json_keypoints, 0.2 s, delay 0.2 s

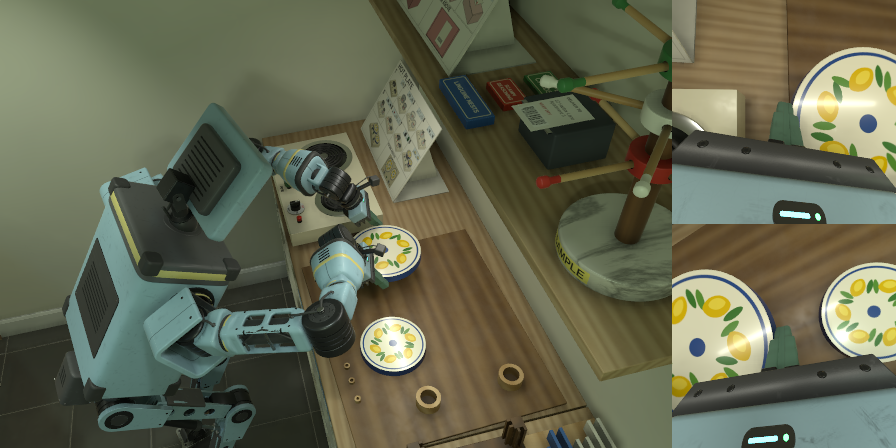R 580 -252 90, 50 -26 -83, -46 -89 0, 0. L 679 -50 94, 51 -22 -83, -42 -91 -2, 0. Base. Camera 26 -1209 1420, 29 65 -70, 89 -46 -6
{"right": {"points": [519.6, -220.9, 189.3, 584.5, -242.7, 90.3, 575.4, -260.5, 90.2]}, "left": {"points": [617.9, -23.4, 193.7, 675.1, -59.0, 93.9, 683.5, -40.8, 94.2]}, "base": [0.0, 0.0, 0.000]}

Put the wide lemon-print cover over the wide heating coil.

{"right": {"points": [554.0, -155.1, 215.1, 621.2, -169.8, 116.3, 613.6, -188.2, 115.9]}, "left": {"points": [636.1, 40.8, 221.2, 694.6, 7.7, 121.3, 702.2, 26.7, 121.5]}, "base": [0.0, 0.2, 0.000]}
